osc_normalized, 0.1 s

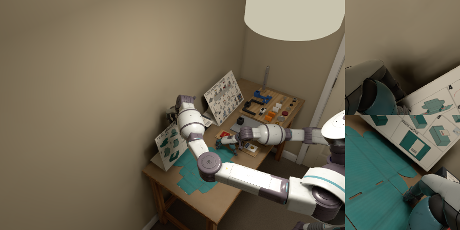R 714 -102 7, 4 -4 -100, 97 25 3, 119, tips 21 -14 152, 29 129 154, 6 131 154. L 974 137 309, -7 -1 -100, -98 -16 7, 0, tips 22 -47 153, 30 -63 155, 5 -65 154. Base. Camera 35 973 1493, 56 -49 -66, -71 -70 -8

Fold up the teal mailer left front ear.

[0.000, 0.000, 0.000, 0.000, 0.000, 0.000, -1.00, 0.000, 0.000, 0.000, 0.000, 0.000, 0.000, 0.000, 0.000, 0.000, 0.000, 0.000, 0.000, 0.000, 0.000, 0.000, 1.00, 0.000, 0.000, 0.000, 0.000, 0.000, 0.000, 0.000, 0.000, 0.000, 0.000, 0.000, 0.000]
